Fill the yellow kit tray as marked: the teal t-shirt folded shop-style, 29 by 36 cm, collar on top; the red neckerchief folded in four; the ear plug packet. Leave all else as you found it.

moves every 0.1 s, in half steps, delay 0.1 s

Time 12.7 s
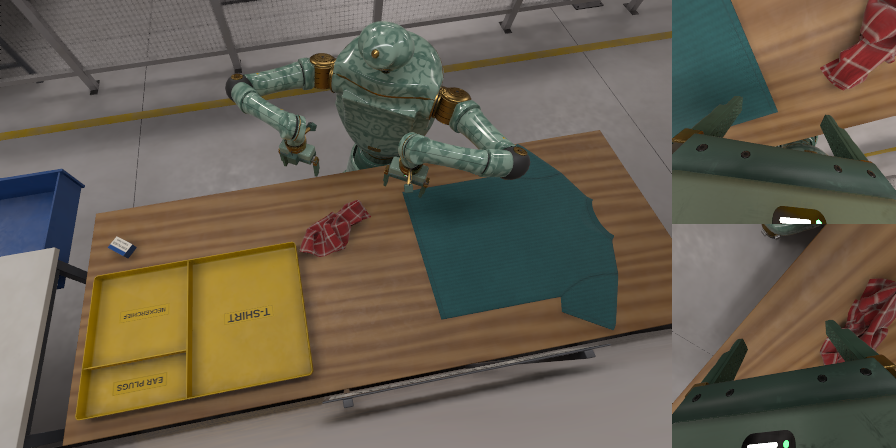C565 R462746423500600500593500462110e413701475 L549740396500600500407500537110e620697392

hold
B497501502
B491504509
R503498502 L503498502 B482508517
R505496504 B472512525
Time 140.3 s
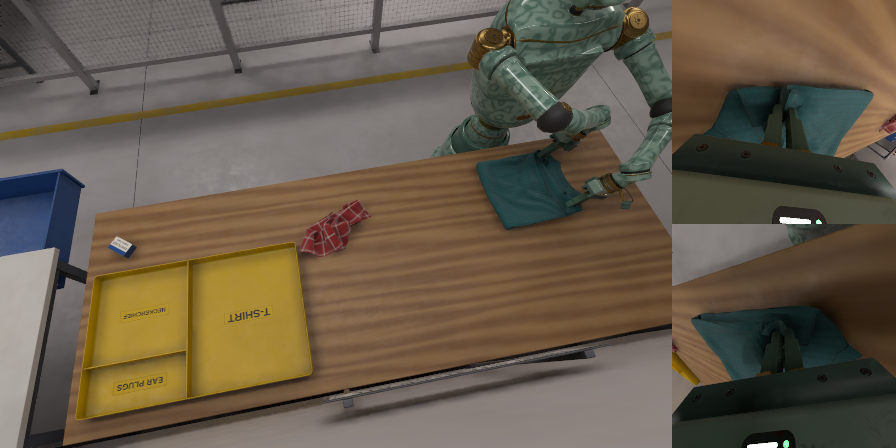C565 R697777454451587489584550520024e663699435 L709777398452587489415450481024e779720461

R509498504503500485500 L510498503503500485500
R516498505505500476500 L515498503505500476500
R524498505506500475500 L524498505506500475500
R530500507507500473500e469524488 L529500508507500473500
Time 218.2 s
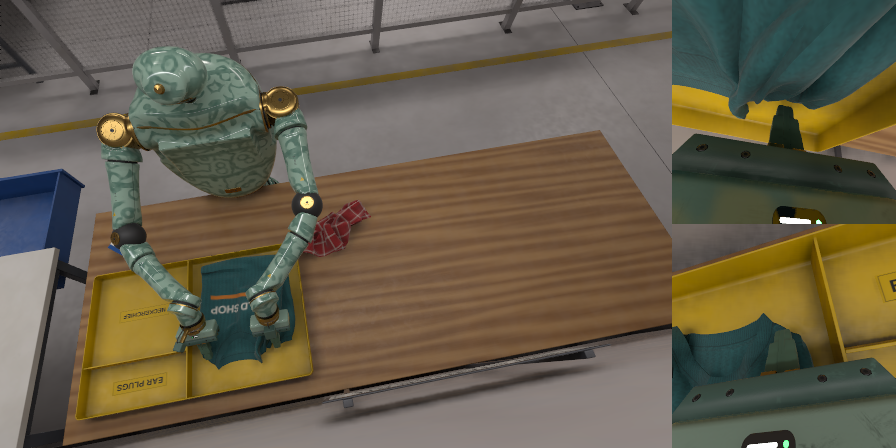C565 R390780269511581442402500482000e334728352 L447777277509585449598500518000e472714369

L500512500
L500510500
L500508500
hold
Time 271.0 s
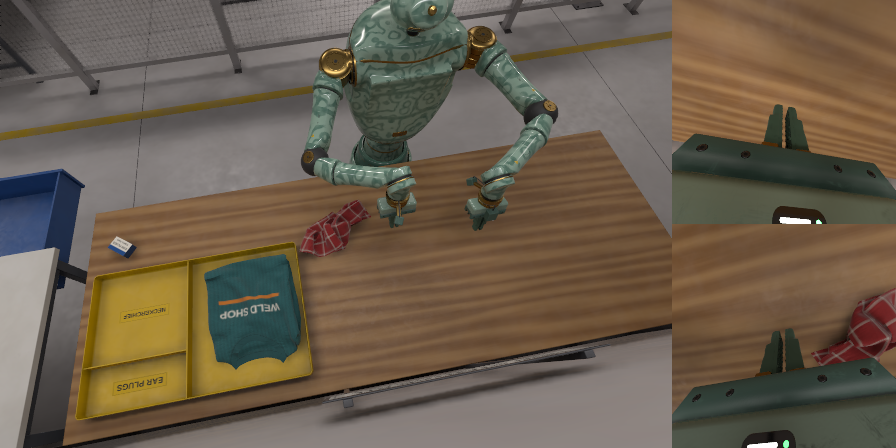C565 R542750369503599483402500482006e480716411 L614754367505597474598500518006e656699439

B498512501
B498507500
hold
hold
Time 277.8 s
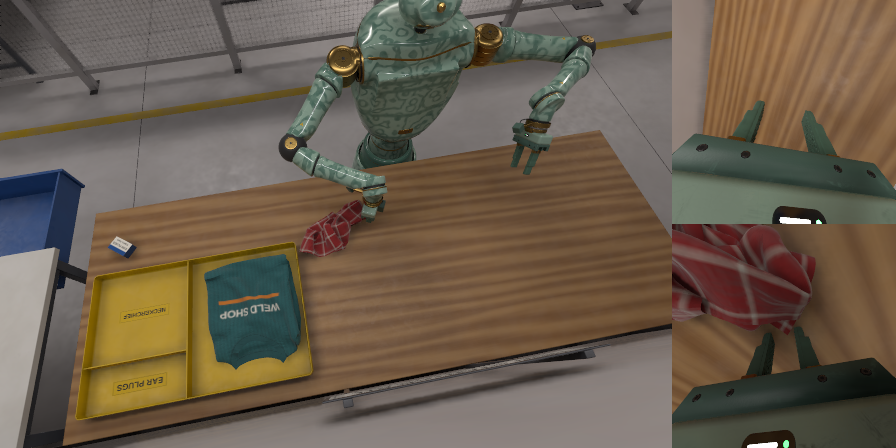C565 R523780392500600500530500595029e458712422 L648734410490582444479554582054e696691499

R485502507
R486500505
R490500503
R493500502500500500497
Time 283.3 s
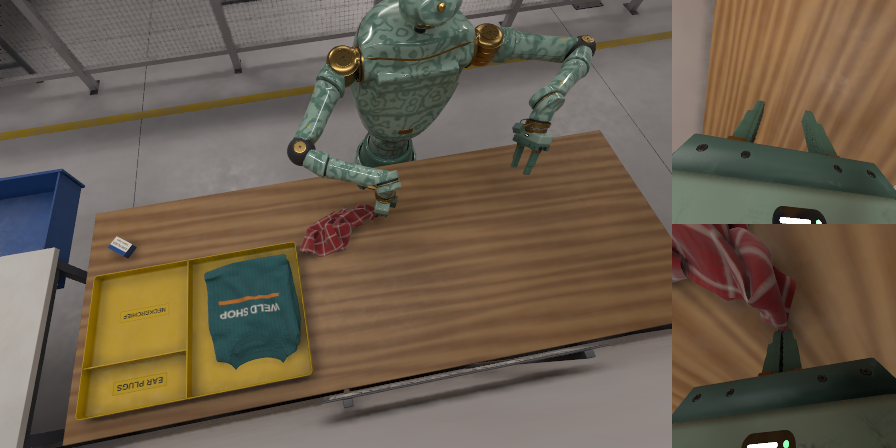C565 R537776392500600500522500598002e471711415 L648734410490582444479554582054e696691499

R540470492494488498500
R533458492490490497500
R529444494486490499500
R528432496483488500500
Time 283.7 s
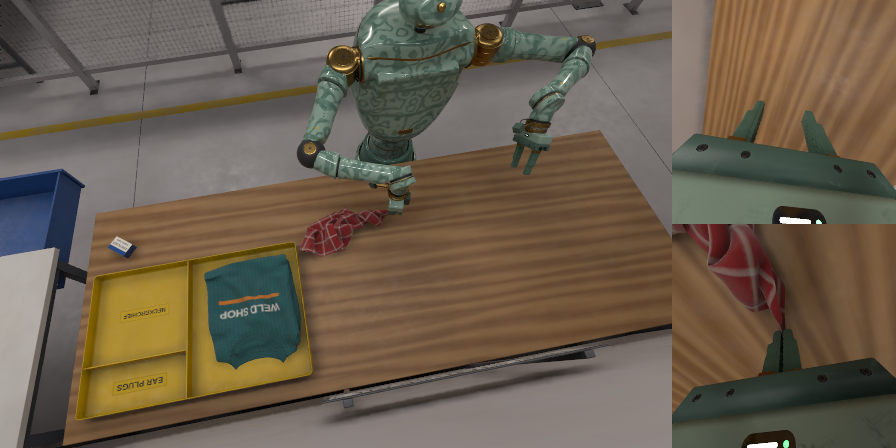C565 R545768390501600494514506599002e476707412 L648734410490582444479554582054e696691499

R524424495484488498500
R522418494484490498500
R519414494484490498500
R516416495486488499500
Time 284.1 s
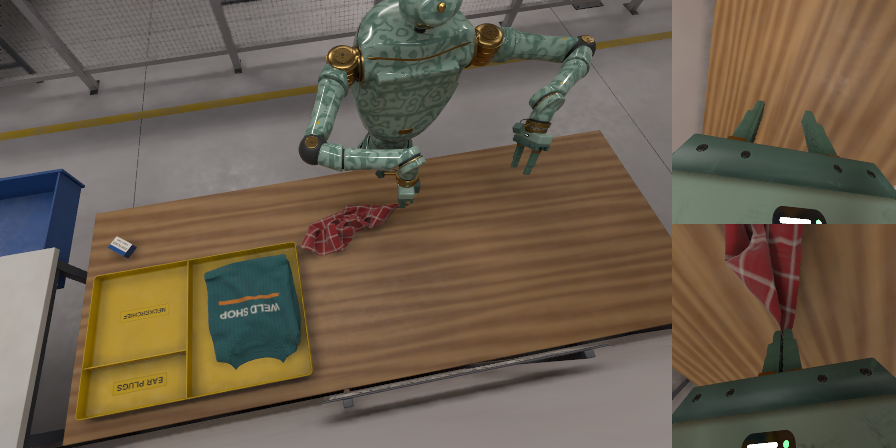C565 R551750389503598481505519598002e478697410 L648734410490582444479554582054e696691499

R513420492484490501500e509458494
R510422493482490501500
R508424493480490500500
R508424493480492500500
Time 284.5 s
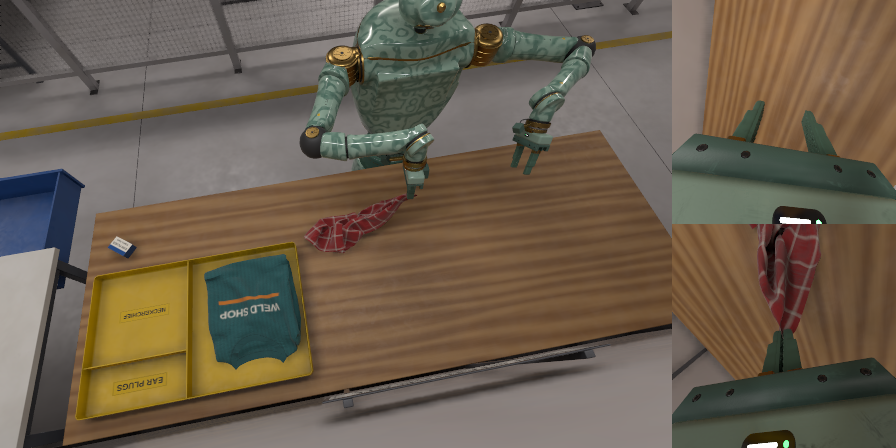C565 R554733387505595469497531595002e479687409 L648734410490582444479554582054e696691499

R508422493480492500500
R508422493480490500500
R506422492480490500500
R506422492479492502500
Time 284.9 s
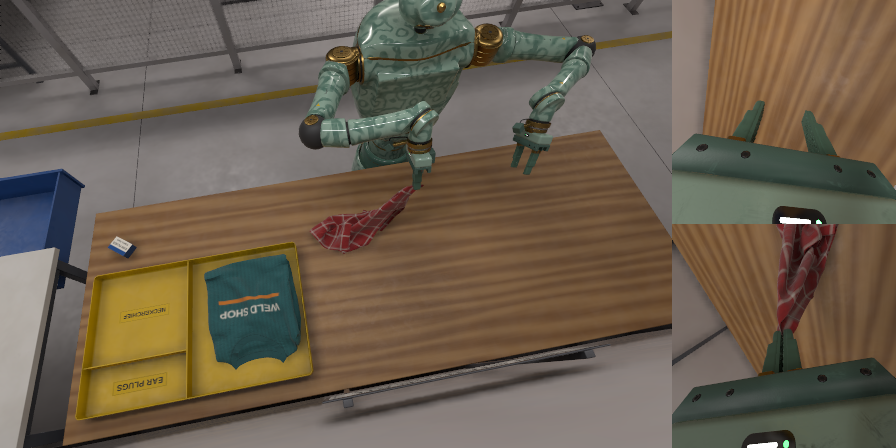C565 R556715385508589456491545589002e480677410 L648734410490582444479554582054e696691499

R505424494480492500500e505464506
R504438495484494501500e502478504
R501458496490496500500
R500478497493498500500
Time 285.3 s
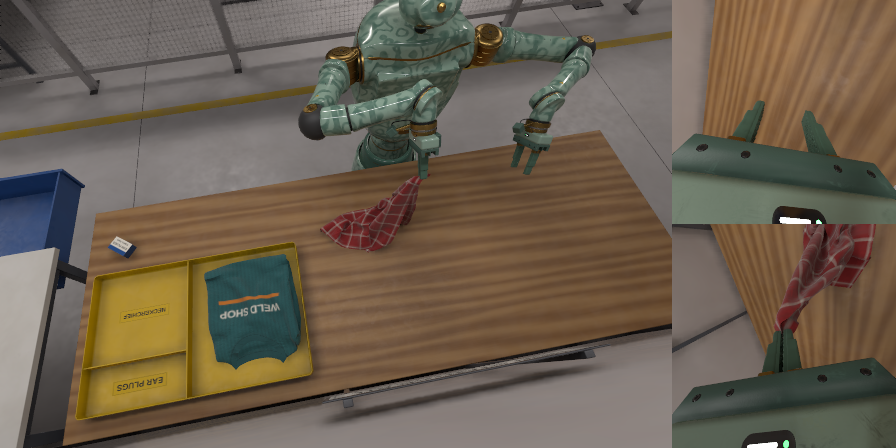C565 R557701383510583445486556582002e481671411 L648734410490582444479554582054e696691499

hold
hold
hold
hold
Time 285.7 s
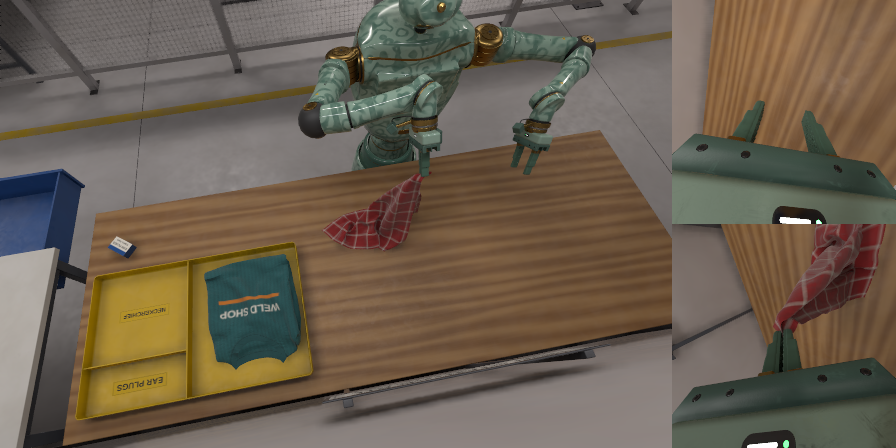C565 R557699383510582443486558580002e481670411 L648734410490582444479554582054e696691499

hold
hold
hold
hold
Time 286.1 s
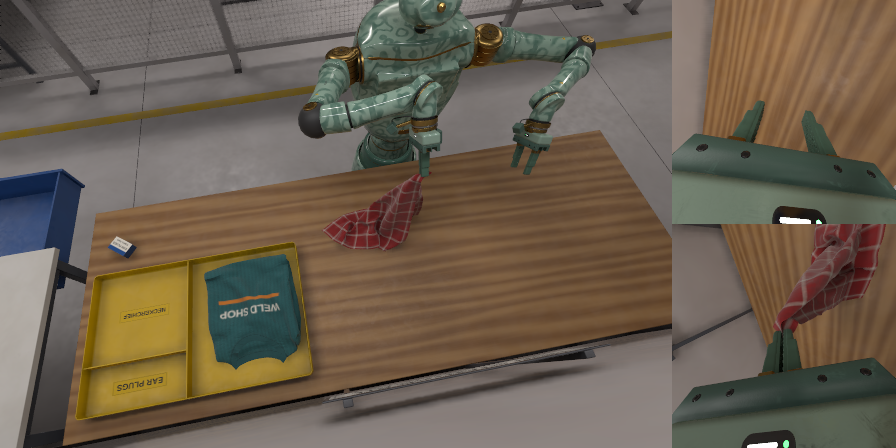C565 R556699383510582443486558580002e481670411 L648734410490582444479554582054e696691499

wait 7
R500480500497500500500 L497498500499500504500
R502460497493500500500 L493494500499502512500
R504444495487500498500 L491492499497504518500
R502434494485500497500 L490492497496504522500
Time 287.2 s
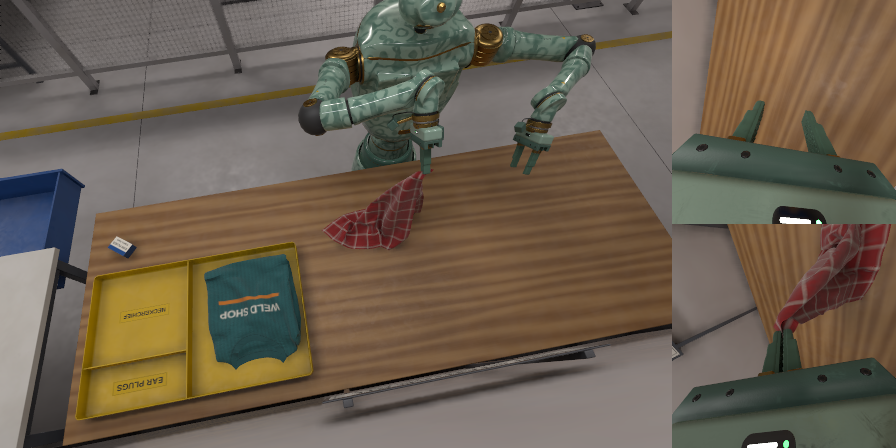C565 R557692382511579439486562577002e481666412 L647733409483580443476553582054e697691500

R502428494485500497500 L488492496498504523500
R503428492484500498500 L487490498498504523500
R503428492482500497500 L487490498496502522500
R502428494482500497500 L488490496496502522500
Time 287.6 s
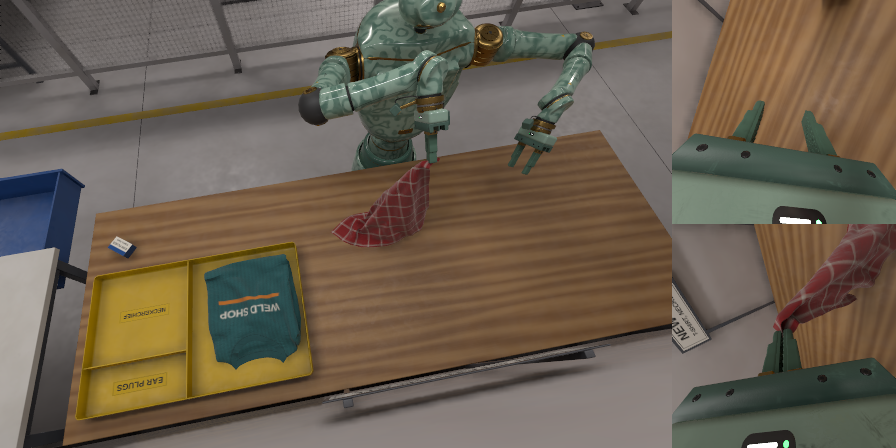C565 R558676380512571430488571570002e482659414 L644732408468575442469550581054e697691504

R502428494485498497500e510480507 L487490498498504523500
R503428492485500497500 L487490498498506523500
R505432494482500497500 L488490496498504523500
R504430495482500497500 L487490498496504522500
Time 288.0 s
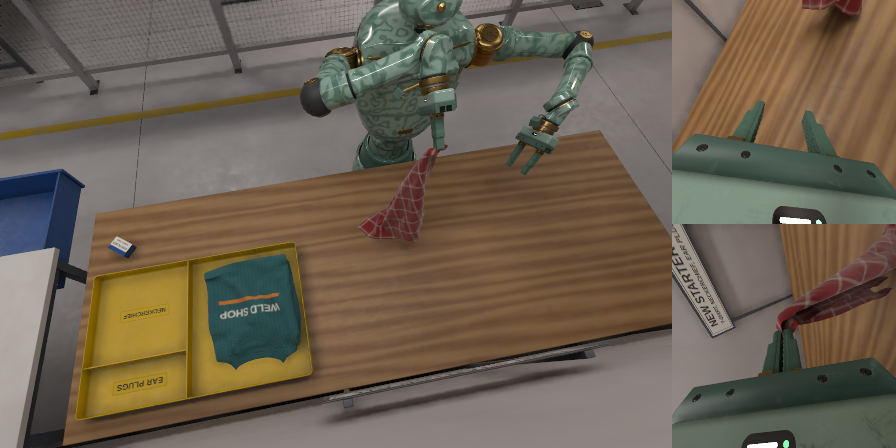C565 R558661378514562423489579561002e484654416 L641730407454567442464545581054e697692505

R502430494484500498500 L487488498496504522500
R502428494484500498500 L487490498498504523500
R504430495485500497500 L487490498501504526500
R504430495485500497500e516488505 L487490498506506526500
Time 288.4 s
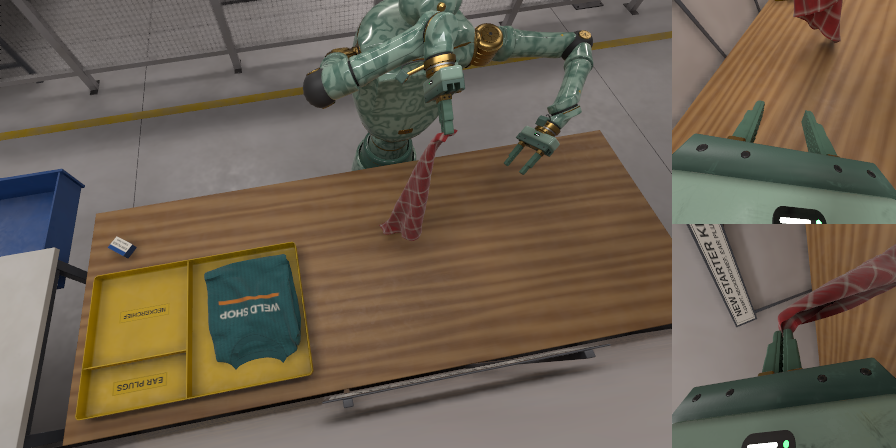C565 R559645377515553416491585552002e487649419 L638728407441557443458539582054e697692506

R504430495487500498500 L485490497508508526500
R504430495487500498500 L484488498510510527500
R502430497487500498500 L484488498510510527500
R502430497487500498500 L486488499510508527500
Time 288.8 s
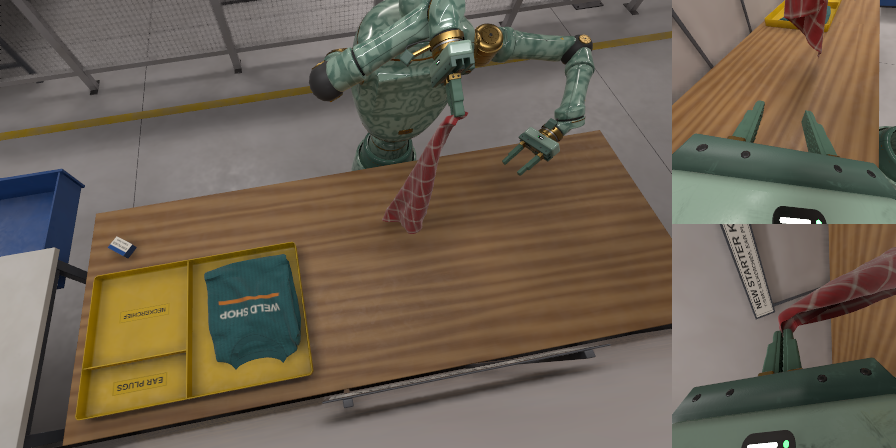C565 R560630375515545412492589544002e491645421 L635726406427547451457524587054e697694502

R504432495487498498500 L484486498510508527500
R504432495485500497500 L484486498510508527500
R502432497485500497500 L484486498510510527500e495524479
R501434498487500498500 L486488499510510524500e491548481
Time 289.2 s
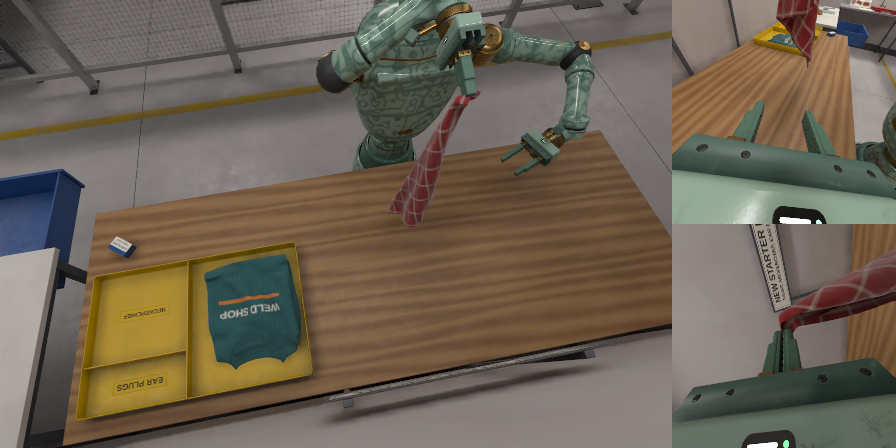C565 R560615374516536408494593535002e496641423 L632723405415534459460508591054e696698498

R503448500490500497500 L488492499507506520500e489556487
R501464498492500497500 L494494498505502514500e492542494
R500480500496500499500 L497494500502502507500
hold
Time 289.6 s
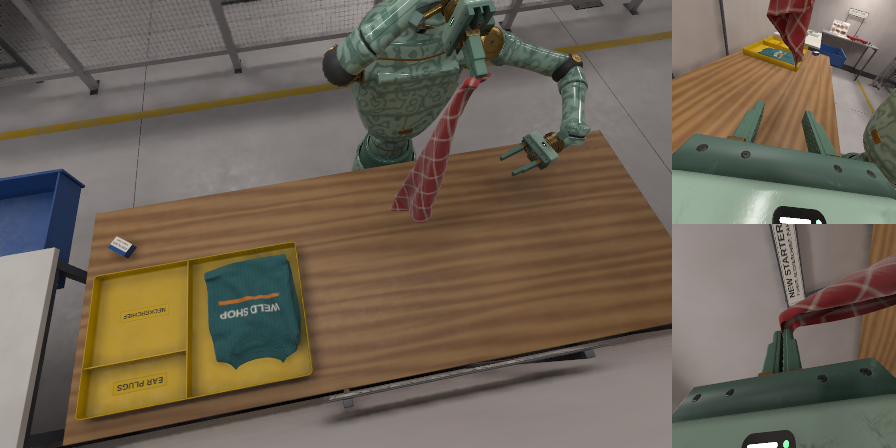C565 R561607374517531406495595531002e499639425 L630722405411526464462500593054e694706496

hold
hold
R500500500
hold
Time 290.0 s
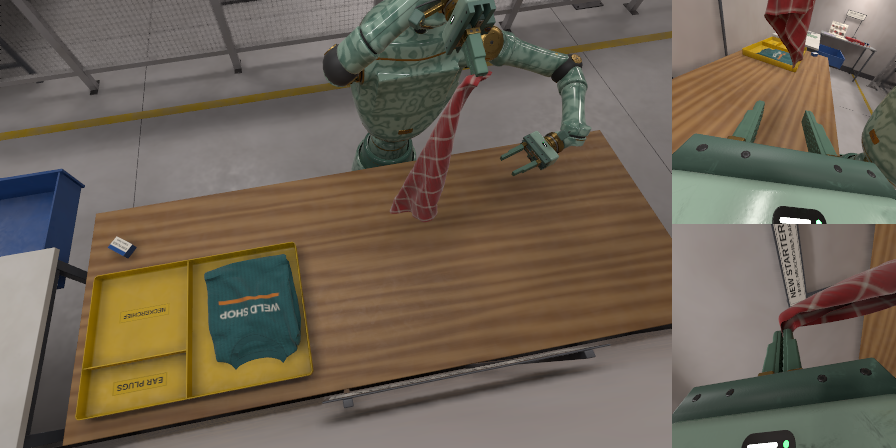C565 R561607374516531406495595530002e499639425 L630721405411526464462500593054e694706496

hold
hold
hold
hold
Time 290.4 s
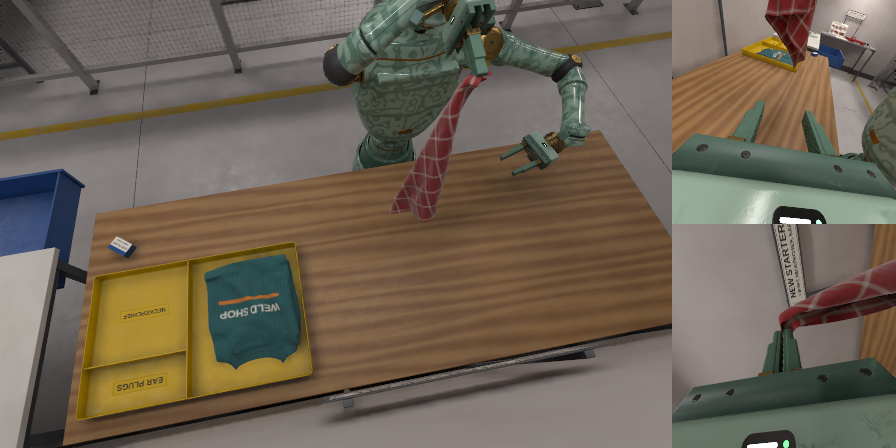C565 R561607374516531406495595530002e499639425 L630721405411526464462500593054e694706496

hold
hold
hold
hold
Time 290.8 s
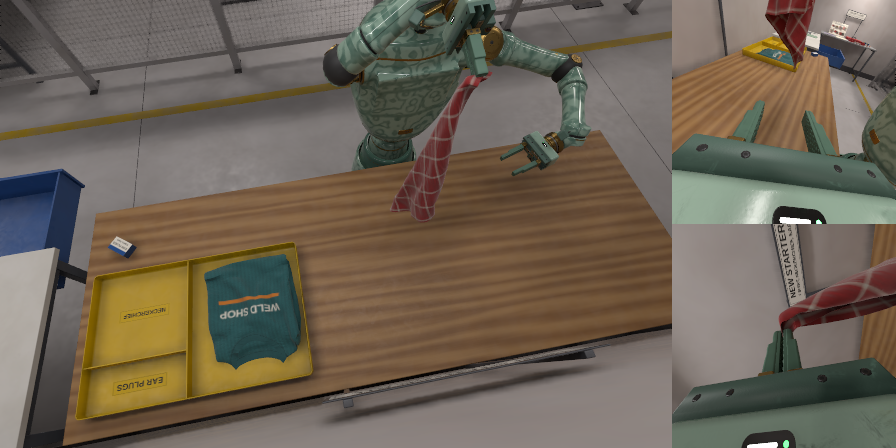C565 R561607374517531406495595530002e499639425 L630721405411526464462500593054e694706496

hold
hold
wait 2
R500504497500504500500 L491500496499496502503
R499508492500508500500 L480498490498492503507e497514500
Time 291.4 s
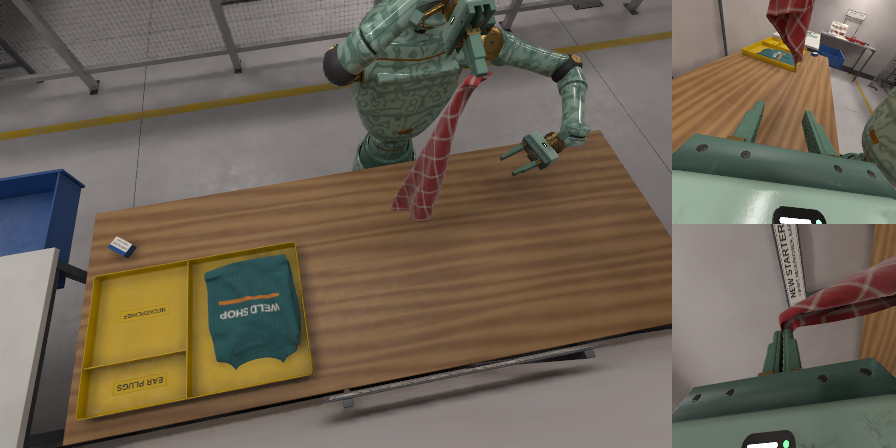C565 R561607373516531406495595530002e499639425 L630721405411526463462500592054e694707496

R498512486501510498500 L473498486496488505500e494522501
R500514483501514498500 L469498482496484505503e494520498
R500514483500516500500 L467498481496482505500e495516496
R499514482502514501500 L467498481496484505503
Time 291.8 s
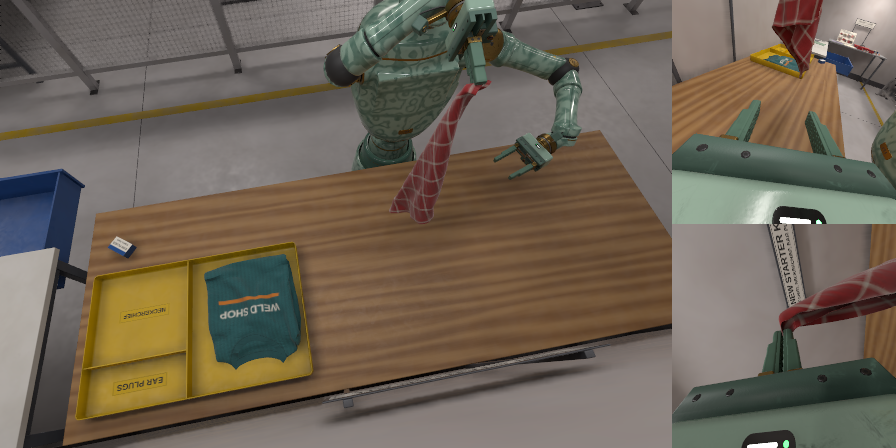C565 R561610370508532405498595532002e502639425 L624721401414522454453501588064e693711495

R499516482503514500500 L467498481498484503500
R499516482501516498500 L466498482498484503504
R500516483500516500500 L466498482496484505500
R500516483503514500500 L467498481496482505503
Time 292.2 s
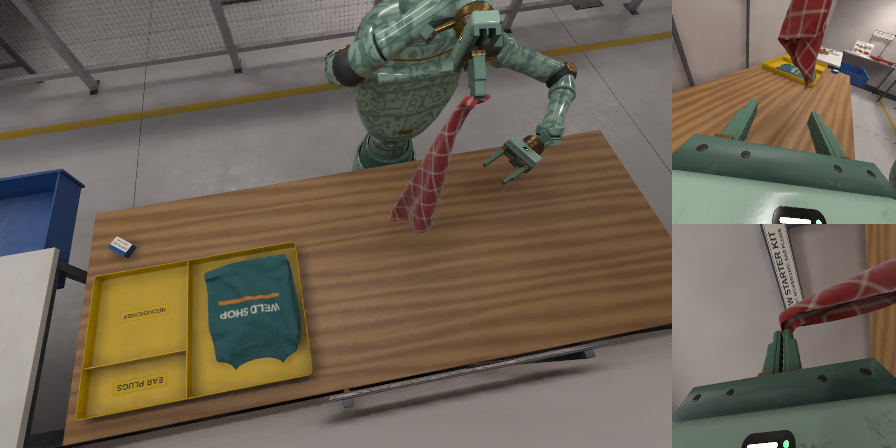C565 R560614366497533406502594533002e507639425 L616721397420518443443501582071e692713492

R499516482503514500500 L467500481496482505500
R499514484500514500500 L469500482495484504503
R499512487500512500500 L473500486496486502500
R500510490501510498500 L474494491498492503500e505442466
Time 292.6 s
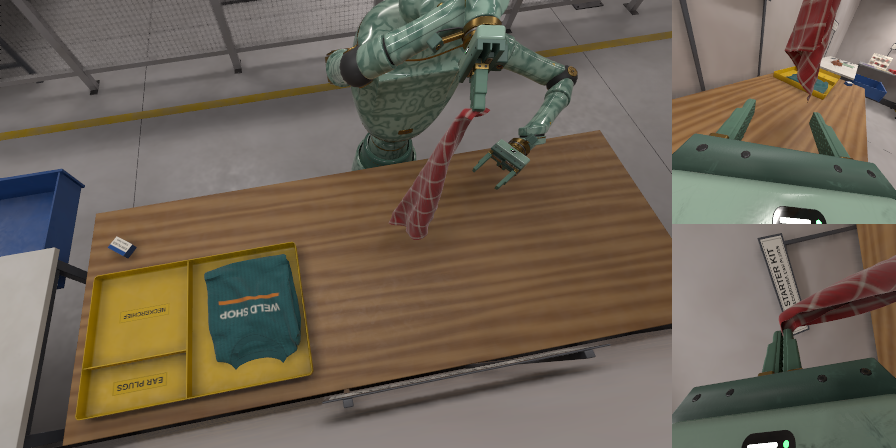C565 R561617362487534407505594534002e511640425 L609721392427514433433502574077e692708487

R499508492501508498500 L475492494496494505500e501430461
R499508492500510500500 L480500490498490503503e496426455
R499512487502512501500 L482504484499484502500
R500514483502514501500 L477504481499482502504
